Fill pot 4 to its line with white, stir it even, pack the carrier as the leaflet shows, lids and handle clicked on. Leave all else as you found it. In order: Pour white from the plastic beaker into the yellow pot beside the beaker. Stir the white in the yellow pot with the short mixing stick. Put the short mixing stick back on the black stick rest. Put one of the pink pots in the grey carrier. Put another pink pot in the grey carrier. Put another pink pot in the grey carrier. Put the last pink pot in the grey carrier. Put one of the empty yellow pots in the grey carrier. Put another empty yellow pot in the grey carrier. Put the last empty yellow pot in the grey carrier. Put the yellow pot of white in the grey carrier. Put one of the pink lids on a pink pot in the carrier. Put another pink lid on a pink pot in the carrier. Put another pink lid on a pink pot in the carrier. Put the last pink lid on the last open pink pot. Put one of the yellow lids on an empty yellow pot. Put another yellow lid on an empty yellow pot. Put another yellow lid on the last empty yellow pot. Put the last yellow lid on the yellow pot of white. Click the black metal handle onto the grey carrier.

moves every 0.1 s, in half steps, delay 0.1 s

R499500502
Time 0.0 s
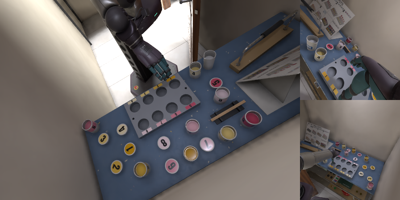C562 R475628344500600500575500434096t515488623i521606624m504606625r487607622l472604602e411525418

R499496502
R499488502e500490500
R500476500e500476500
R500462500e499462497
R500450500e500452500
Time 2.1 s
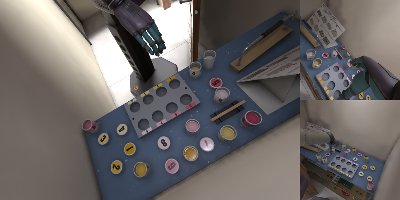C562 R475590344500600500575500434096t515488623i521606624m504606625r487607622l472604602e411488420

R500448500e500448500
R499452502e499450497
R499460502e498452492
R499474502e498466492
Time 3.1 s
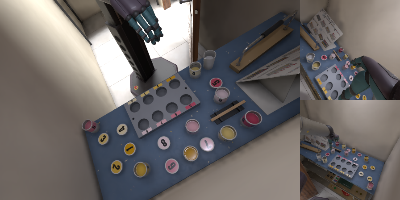C562 R475578344500600500575500434096t515488623i521606624m504606625r487607622l472604602e411474418

Ri502500500m501500500r500460494l502476507
Ri502500500m502500500r502440468l506444494
Rm502500500r503450451l507440465
Rr503477455l504464454
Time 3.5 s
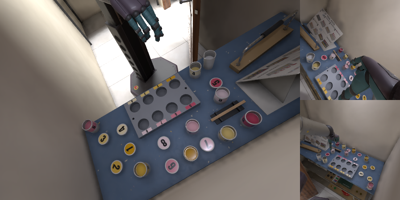C562 R475578344500600500575500434096t515488623i523605624m505606625r487563613l474574609e411474418

Rl501492468
Rl500501486
Rr500500497
Rl501500497 B503499494
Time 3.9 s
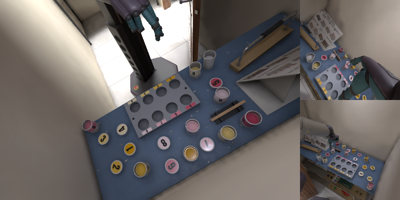C562 R475578344500600500575500434096t515488623i523606624m506606625r490540568l478539563e411474418

B510496481
B520492465
B528488450
B534485439
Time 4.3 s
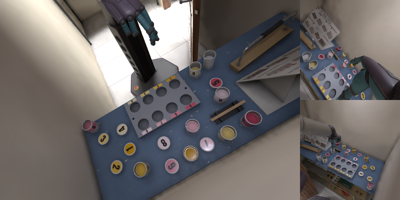C562 R470577338500600500572500430096t515488623i523606624m506606625r490540567l479539560e411474415

B537483433
B538482431
B536483434
B532486441
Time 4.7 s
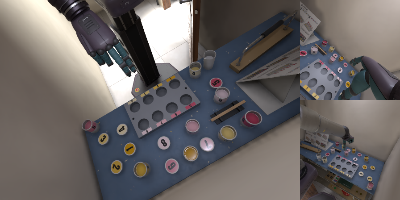C562 R454578316500600500557500418096t515488623i523606624m506606625r490540566l479539560e411474404

B525489453
R501496506 B517493468
B508497485
hold
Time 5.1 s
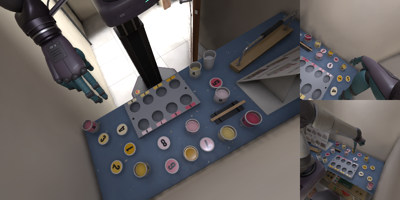C562 R438578302500600500544500410096t515488623i523606624m506606625r490540566l479539560e408474396

hold
hold
hold
R500500500
